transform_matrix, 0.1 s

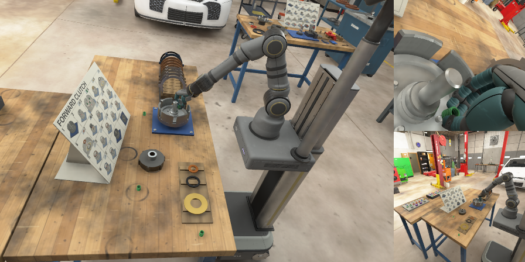R 455 -147 943, 1 -2 -100, 65 -76 2, 8, tips 13 29 104, 19 49 104, 5 49 105. Base. Camera 590 887 1660, -18 -75 -63, -98 9 17
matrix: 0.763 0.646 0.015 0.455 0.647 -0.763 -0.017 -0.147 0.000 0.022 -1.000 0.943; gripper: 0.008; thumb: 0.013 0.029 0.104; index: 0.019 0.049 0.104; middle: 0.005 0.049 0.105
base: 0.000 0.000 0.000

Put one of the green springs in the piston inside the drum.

matrix: 0.763 0.646 0.015 0.455 0.647 -0.763 -0.017 -0.147 0.000 0.023 -1.000 0.940; gripper: 0.000; thumb: 0.013 0.035 0.102; index: 0.019 0.047 0.104; middle: 0.005 0.046 0.104
